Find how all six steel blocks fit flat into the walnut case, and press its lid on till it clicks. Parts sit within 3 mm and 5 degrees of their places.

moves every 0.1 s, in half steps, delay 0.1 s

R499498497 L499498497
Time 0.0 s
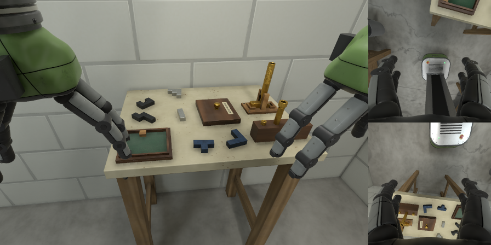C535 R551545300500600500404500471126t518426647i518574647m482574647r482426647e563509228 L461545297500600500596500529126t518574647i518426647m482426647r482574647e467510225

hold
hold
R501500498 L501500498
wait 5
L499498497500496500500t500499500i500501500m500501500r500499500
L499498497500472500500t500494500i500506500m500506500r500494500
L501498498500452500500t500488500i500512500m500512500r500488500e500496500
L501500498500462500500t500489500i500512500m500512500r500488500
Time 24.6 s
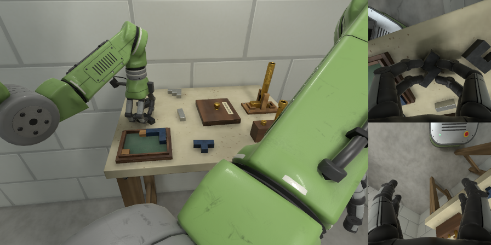C535 R549570302500600500424500565126t518426647i518574647m482574647r482426647e496534253 L465594389500600500520500598023t519519631i518481631m482481632r482519631e424550326

Lt500499498i500506497m500506497r500494497
Lt500495497i500510494m500510495r500490494
Lt500493497i500512494m500513494r500487494
hold
Li500512494m500510495
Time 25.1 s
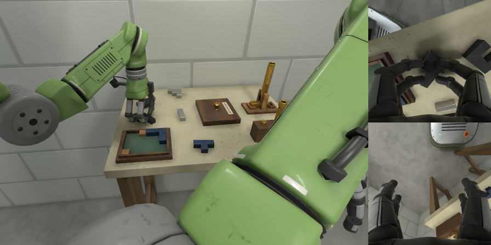C535 R549570302500600500424500565126t518426647i518574647m482574647r482426647e496534253 L465594389500600500520500598021t519518629i518481631m482484630r482520631e424550326

L499496497r500486493
L499492497t500497498
L501482498500496500500m500508496
L503472495500488500500
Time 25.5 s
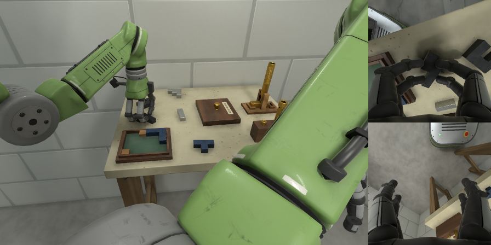C535 R549570302500600500424500565126t518426647i518574647m482574647r482426647e496534253 L465593389500600500520500598020t519517629i518481631m482485630r482521632e424550326

L507464485500474500500
L510462476500460500500
L512468470500446500500
L513478468500440500500i500513493
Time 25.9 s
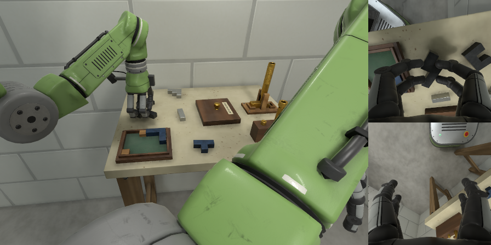C535 R549570302500600500424500565126t518426647i518574647m482574647r482426647e496534253 L466587386500600500502500600020t519517629i518481631m482485630r482521631e425548325

L516486467500438500500
L516492467498436499500
L516496467498436499500
L516496467499438502500m500507496
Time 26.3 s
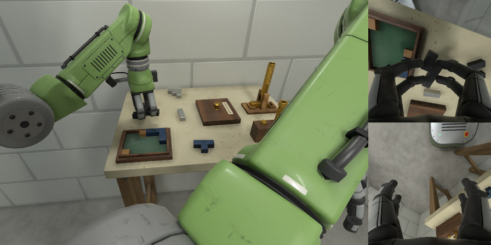C535 R549570302500600500424500565126t518426647i518574647m482574647r482426647e496534253 L470584379500600500457500590020t519517629i518481631m482486630r482521632e424549323

L517498466499438502500r500485492
L515498465500438500500
L514498466499436497500t500498499
L514498466498436499500
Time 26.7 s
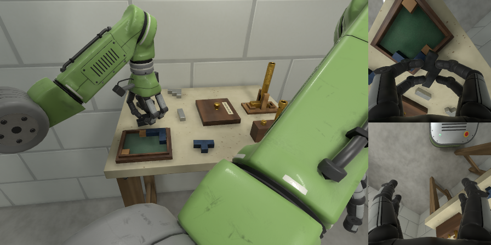C535 R549570302500600500424500565126t518426647i518574647m482574647r482426647e496534253 L474583371500600501417500556020t519517629i518481631m482486630r482521632e423549320

L514498466500438500500
L516498467500438500500
L516498467498436499500
L514500466498436499500
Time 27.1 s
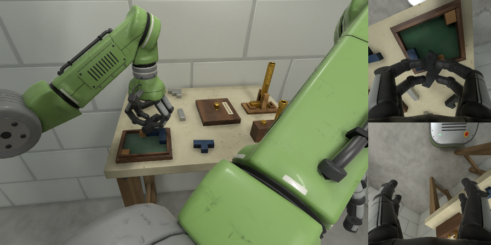C535 R549570302500600500424500565126t518426647i518574647m482574647r482426647e496534253 L477583365500600501402500518020t519517629i518481631m482486630r482521632e422549318

L514500466500436500500r500485491
L514498466500438500500m500507497
L514498471500444500500
L510502476500454500500
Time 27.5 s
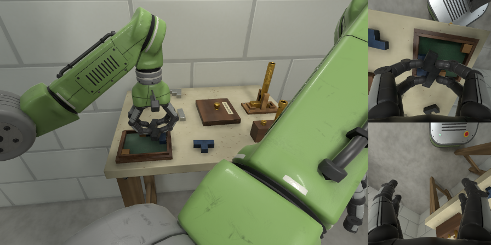C535 R549570302500600500424500565126t518426647i518574647m482574647r482426647e496534253 L480584358500600500404500471020t519517629i518481631m482486630r482521632e421549317

L507508481498468499500m500506497
L505510489498480499500
L501506494500490500500
L499502497501496498500
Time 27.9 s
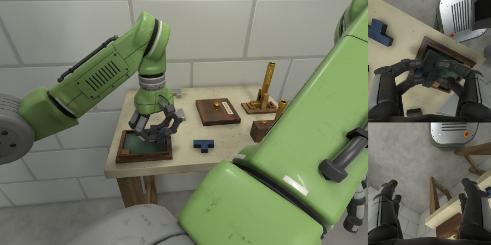C535 R549570302500600500424500565126t518426647i518574647m482574647r482426647e496534253 L482585354500600500415500448020t519517629i518481631m482486630r482521632e421550316

Le489464495
hold
hold
L501500498500502500500
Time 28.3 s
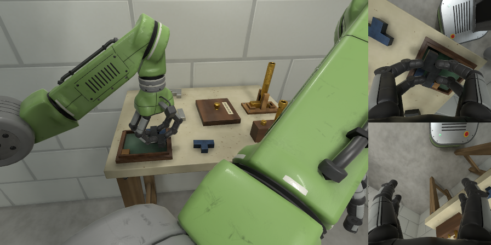C535 R549570302500600500424500565126t518426647i518574647m482574647r482426647e496534253 L482586354500600500416500446020t519517629i518481631m482486630r482521632e421551316

L501504498
L501508498
L500512500e500500500
L500512500r500484490e498498499
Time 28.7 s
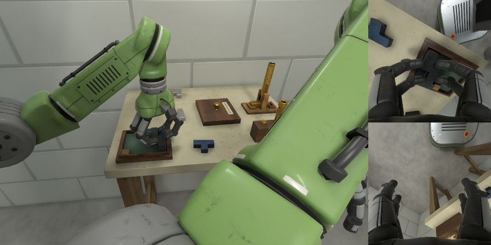C535 R549570302500600500424500565126t518426647i518574647m482574647r482426647e496534253 L483587354500600500415500447020t519517629i518481631m482486630r482521632e421552316

L499510497500502500500e498500499
L499508497e500500500
L500504500t500498500e500498500
L500502500e502498501
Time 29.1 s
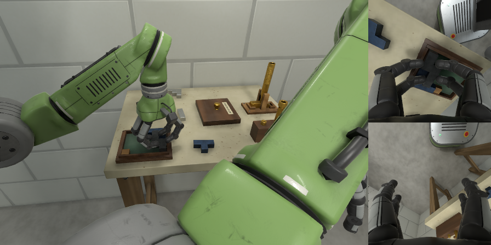C535 R549570302500600500424500565126t518426647i518574647m482574647r482426647e496534253 L483590354500600500415500448020t519517629i518481631m482486630r482521631e421552316

Le502500501
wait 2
L498498499t500499499i500510495m500504498r500488493
Lt500499500i500504499m500502500r500496498
Lt500501500i500499500m500499500r500501500
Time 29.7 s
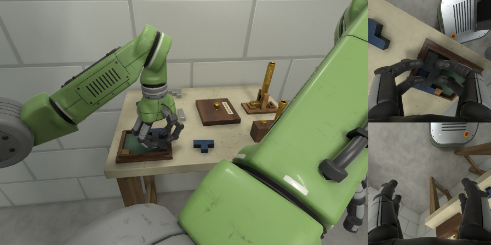C535 R549570302500600500424500565126t518426647i518574647m482574647r482426647e496534253 L483590354500600500415500448020t519517629i518481631m482486630r482521632e421552316

L500496500t500502500
L501486503t500503500i500497500m500497500r500502500
L500478512t500506501i500494500m500490501r500506500
L500474533501498498500t500506501r500504500
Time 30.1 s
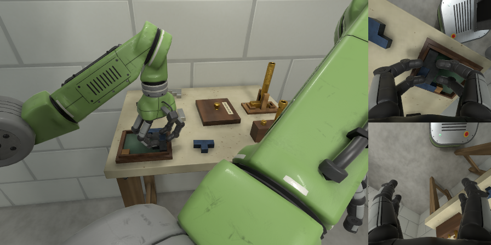C535 R549570302500600500424500565126t518426647i518574647m482574647r482426647e496534253 L483588355500600500415500448024t519519630i518480631m482484630r482522632e421551316

L505474557502496497500m500493500r500502499
L507480580502494497500
L508488592502492497500
L510494598504492498500
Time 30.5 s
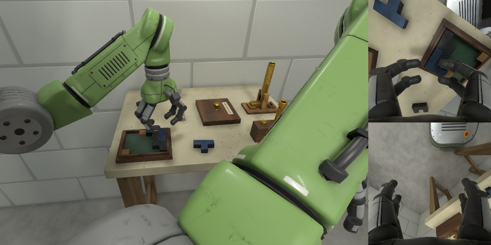C535 R549570302500600500424500565126t518426647i518574647m482574647r482426647e496534253 L485584371503600501417503444034t519525630i518475631m482476630r482525631e429549324

L510496601504492498500
L509498600505492496500
L509498600505492496500
L510498598505492496500
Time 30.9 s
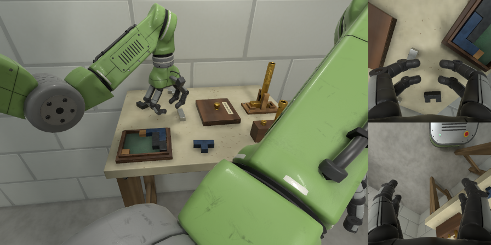C535 R549570302500600500424500565126t518426647i518574647m482574647r482426647e496534253 L487584390504600503420505440034t519525630i518475631m482475630r482525631e435547333

L510500598505492496500
L510500598505494496500
L511500599505494496500
L511502599505492496500
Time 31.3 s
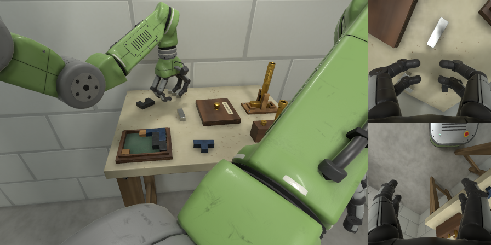C535 R549570302500600500424500565126t518426647i518574647m482574647r482426647e496534253 L489584412506600505424507436034t519525630i518475631m482475630r482525631e441543347

L508504597505492496500
L508508585505492496500
L508512571504494498500
L505514548
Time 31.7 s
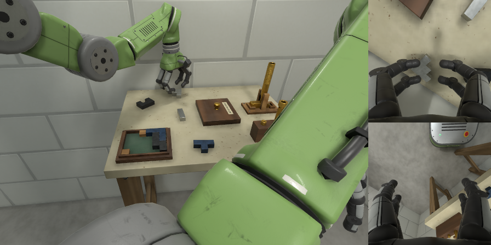C535 R549570302500600500424500565126t518426647i518574647m482574647r482426647e496534253 L491586432507600506428509432034t519525630i518475631m482475630r482525631e446534361

L504514528504498498500
hold
L500502500
L499500497500500500500
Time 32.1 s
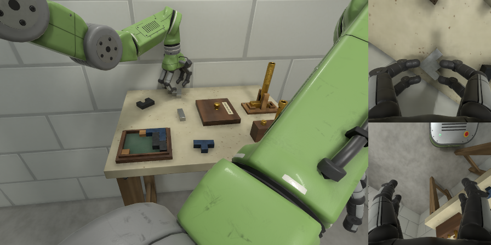C535 R549570302500600500424500565126t518426647i518574647m482574647r482426647e496534253 L492588438508599507428510431034t519525630i518475631m482475630r482525631e448529367

hold
hold
L498514496501498498500
L498526496
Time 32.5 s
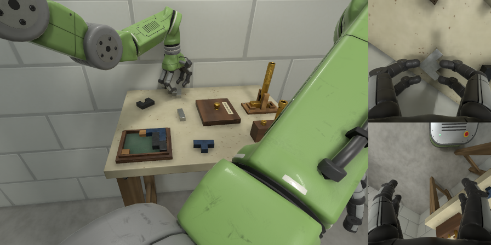C535 R549570302500600500424500565126t518426647i518574647m482574647r482426647e496534253 L492589438508599507429510431034t519525630i518475631m482475630r482525631e448529367

L498526496
L498516499
L498510499
hold
